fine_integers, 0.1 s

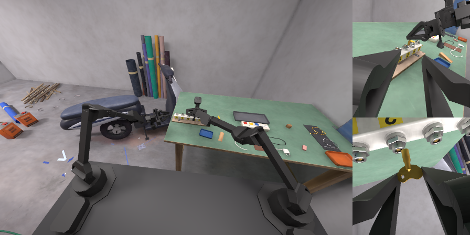R 631 -52 913, 80 8 -59, -7 100 5, 26. L 538 144 947, 45 -89 -6, -89 -45 0, 26. Camera -124 10 1514, 74 8 -66, 11 -99 0
63125,-5225,91321,-522,21993,910,2627,53845,14376,94710,15917,-9861,15076,2632

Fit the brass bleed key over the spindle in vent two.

63531,-5376,91402,-666,21939,615,2255,53843,14376,94708,15926,-9859,15059,2632
